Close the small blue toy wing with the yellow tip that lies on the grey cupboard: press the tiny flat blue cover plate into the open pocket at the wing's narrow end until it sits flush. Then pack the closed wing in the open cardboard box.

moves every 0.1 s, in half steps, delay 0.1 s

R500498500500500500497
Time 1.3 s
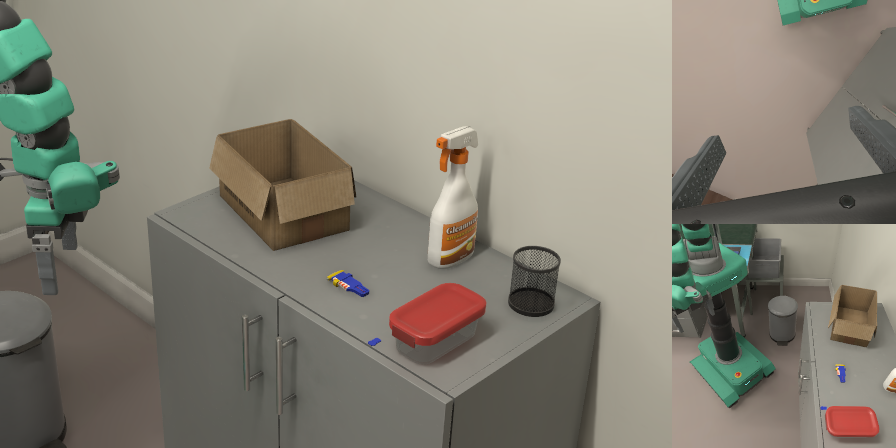C531 R403722579501600500501500600110e364613598

R513504513500504500500
R535512530500508497492
R558522544497510494500
R572528555496514493495
R581530561497516492500
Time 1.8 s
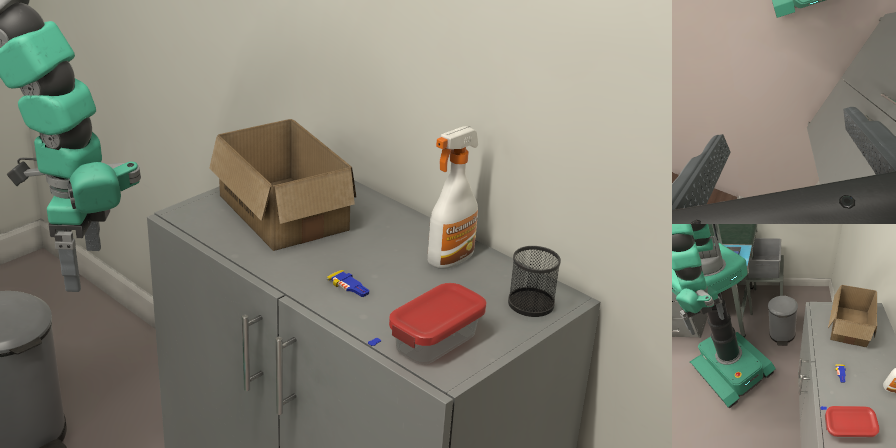C531 R414726588503600498509502600097e375616605

R582528562497516492496
R581528561497516492500
R582528562497518492495
R583528561497518489500
R584528564497516489495
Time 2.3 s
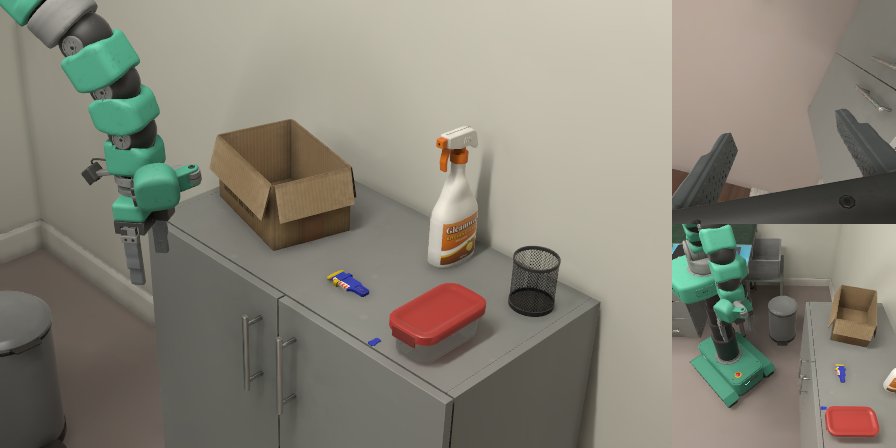C531 R436735604508599494524504597088e393624620

R581530564497516492500
R582530562497516492496
R585526562497516489500
R581528561497516489495
R582528562497518489500
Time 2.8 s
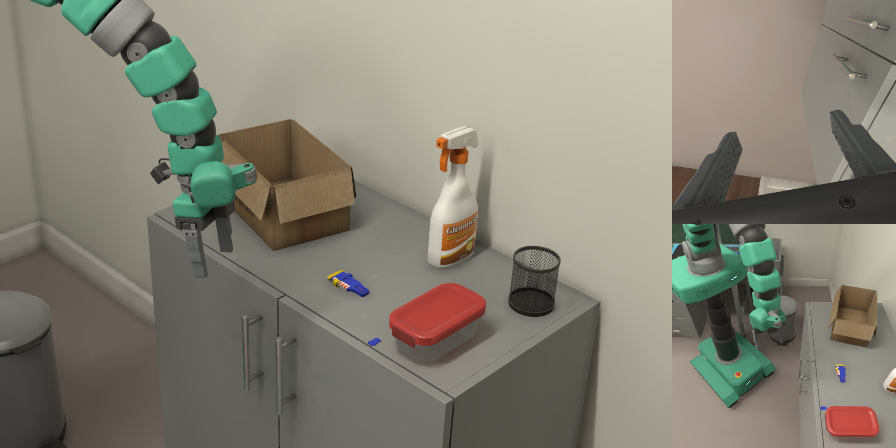C531 R458743620513599490539505592074e409635637

R582526559499516490495
R581530561499516490500
R583528561497516489496
R582530562497516489500
R584528564499516490495
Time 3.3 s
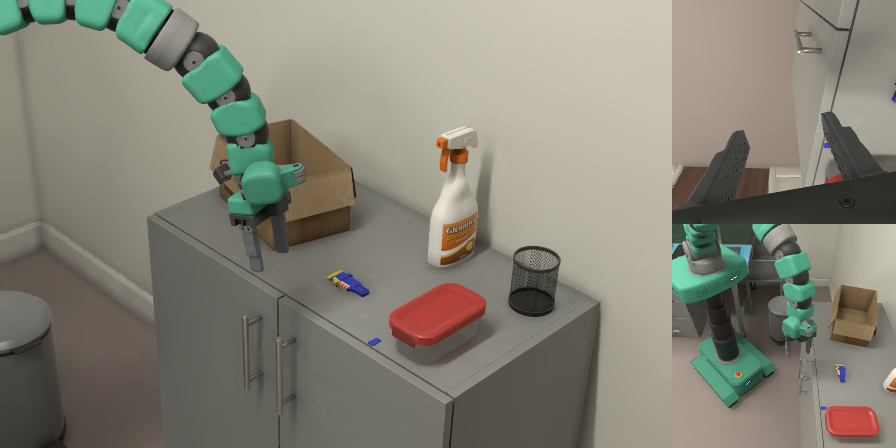C531 R480752636518597484553505585065e421650651

R581528561499516490500
R581526561500516489500
R581526561500516489495e545576520
R581528561499516490500e550578535
R576528556499514490496e548576545
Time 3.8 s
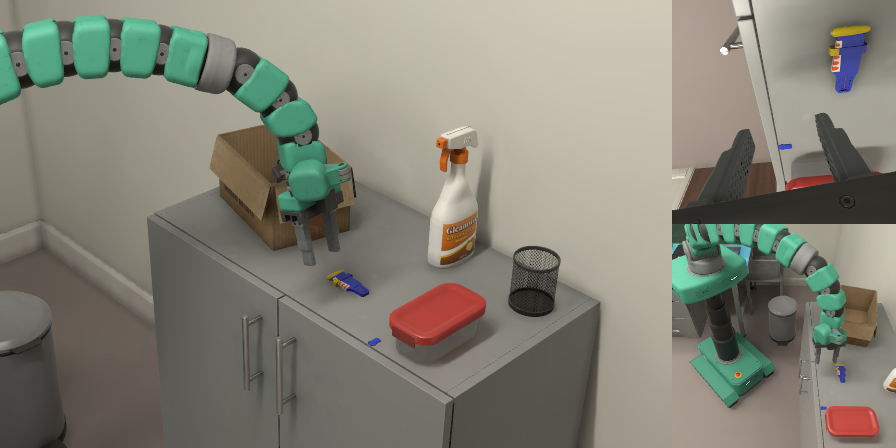C531 R501760653520596479565503576055e434671658

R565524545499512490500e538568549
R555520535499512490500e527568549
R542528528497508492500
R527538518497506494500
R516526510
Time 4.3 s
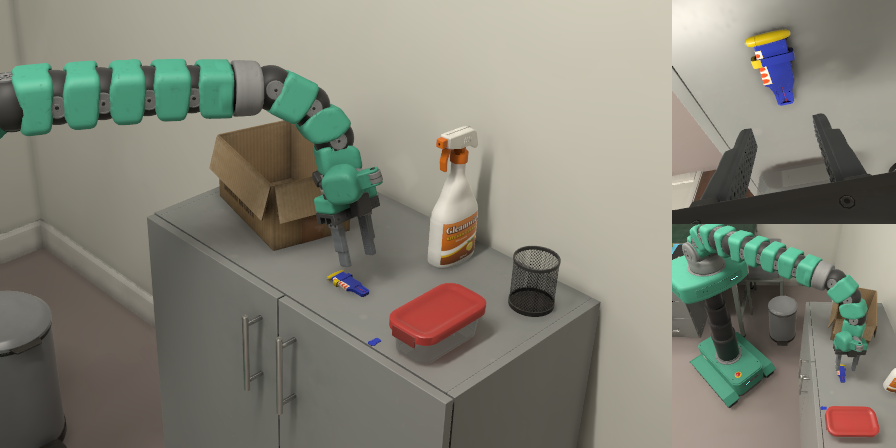C531 R514768662522594476572501569051e441693668

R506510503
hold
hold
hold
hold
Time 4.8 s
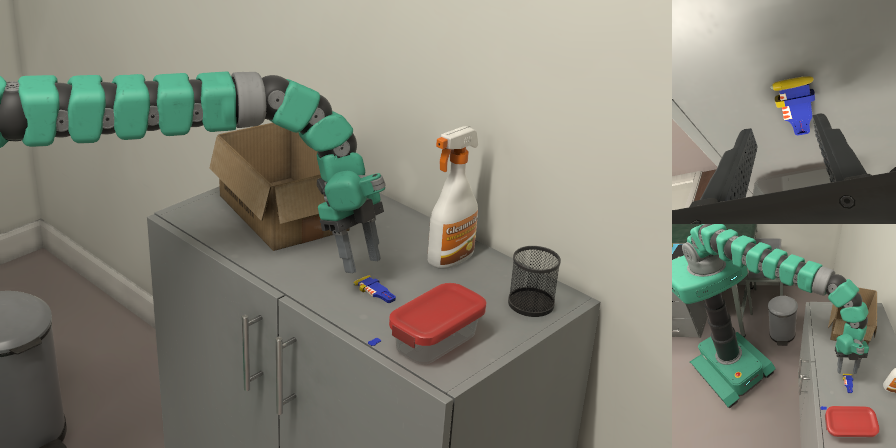C531 R515770662523594475572500569051e441695668

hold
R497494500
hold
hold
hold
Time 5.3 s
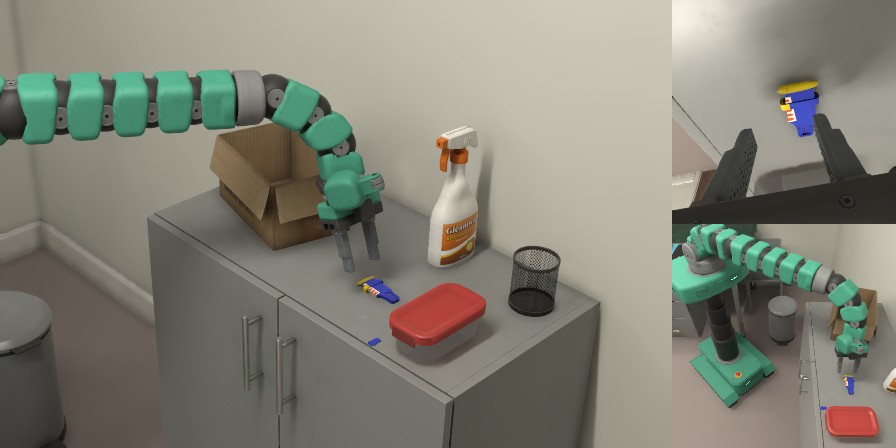C531 R515770662523594475572500569051e441694668

R518508493489498489497
R537520486477496477495
R545534486473494473500
R540540486476494473500
R525540491483494480500
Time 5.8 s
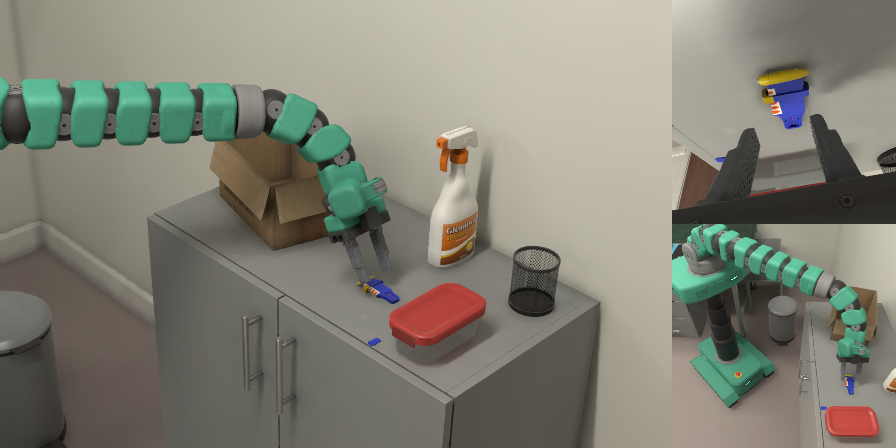C531 R523777659539584462570500571046e440705674

R508530497
R501516499
hold
hold
hold
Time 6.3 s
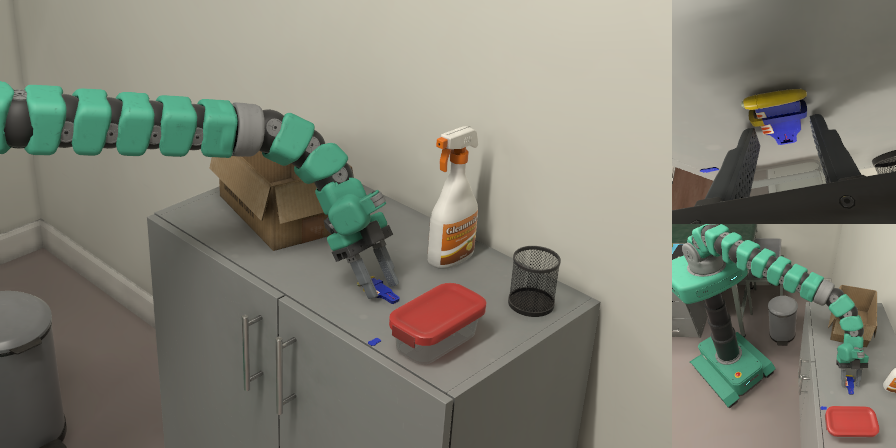C531 R525781659543581460569500572046e440709675

hold
R497498500500500500495
hold
hold
R499496499500500500495
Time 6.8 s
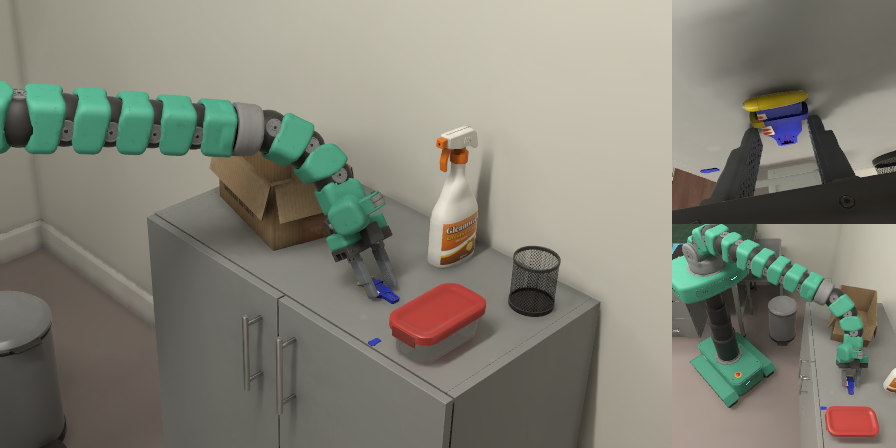C531 R524781659543581460569500572041e440709675

hold
R500496500500500500495
hold
R497498500500500500495
R497498500
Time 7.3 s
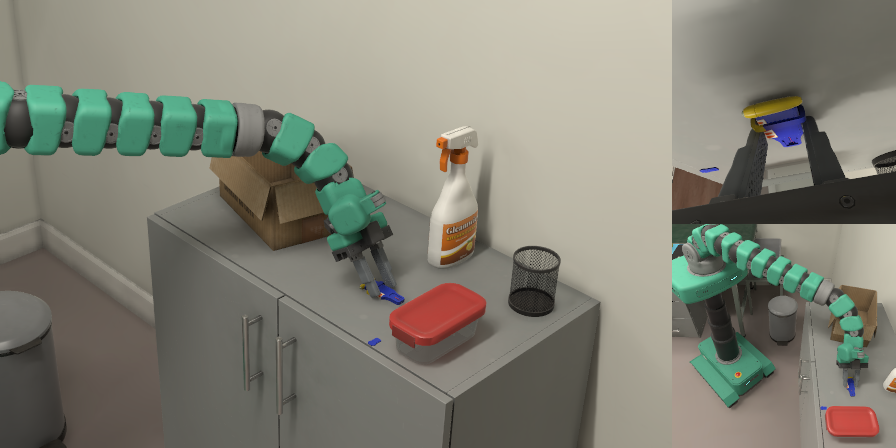C531 R525781659543581460569500573031e440709675

hold
hold
hold
hold
R496486499500492500500e500466486
